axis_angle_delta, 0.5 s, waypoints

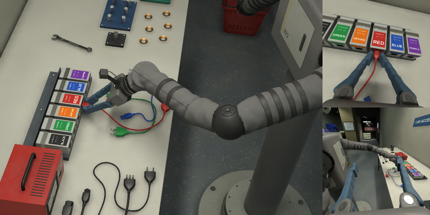R 247 -285 375, 39 92 -7, 92 -37 15, 124. L 742 -50 34, 70 -23 -68, -31 -95 0, 18. Camera 835 1158 1361, -18 -65 -74, -98 20 6

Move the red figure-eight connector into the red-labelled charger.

right position: 0.1 0.0 0.0
left position: -0.2 0.0 0.1; rotation: -0.07 -0.99 -0.15 0.6; gripper: 0.0
